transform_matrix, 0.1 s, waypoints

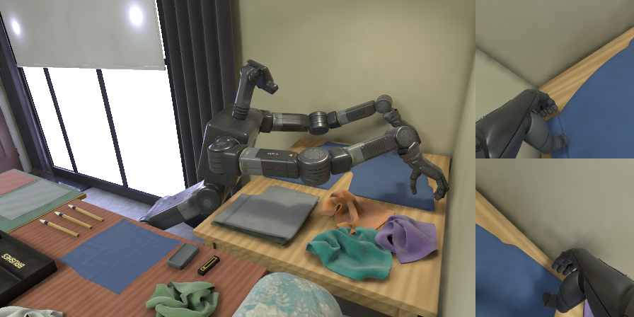R 786 -124 821, 0 0 -100, 99 -13 0, 49, tips 15 15 124, 21 79 125, 4 79 125, -12 80 122, -28 82 109. L 782 271 822, 0 0 -100, -99 13 0, 50, tips 15 -14 124, 21 -79 125, 4 -79 125, -12 -80 122, -28 -82 109. Base. Camera 477 -1227 1413, -28 87 -40, 96 27 -7
right matrix: 0.130 0.992 -0.001 0.786 0.992 -0.130 -0.003 -0.124 -0.003 0.000 -1.000 0.821; gripper: 0.049; thumb: 0.015 0.015 0.124; index: 0.021 0.079 0.125; middle: 0.004 0.079 0.125; ring: -0.012 0.080 0.122; little: -0.028 0.082 0.109
left matrix: -0.128 -0.992 0.000 0.782 -0.992 0.128 0.001 0.271 -0.001 0.000 -1.000 0.822; gripper: 0.050; thumb: 0.015 -0.014 0.124; index: 0.021 -0.079 0.125; middle: 0.004 -0.079 0.125; ring: -0.012 -0.080 0.122; little: -0.028 -0.082 0.109
base: 0.000 0.000 0.000

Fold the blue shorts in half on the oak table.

right matrix: 0.126 0.992 -0.001 0.786 0.992 -0.126 -0.003 -0.124 -0.003 -0.001 -1.000 0.811; gripper: 0.050; index: 0.021 0.080 0.125
left matrix: -0.127 -0.992 -0.001 0.781 -0.992 0.127 0.000 0.271 0.000 0.001 -1.000 0.812; thumb: 0.015 -0.015 0.124
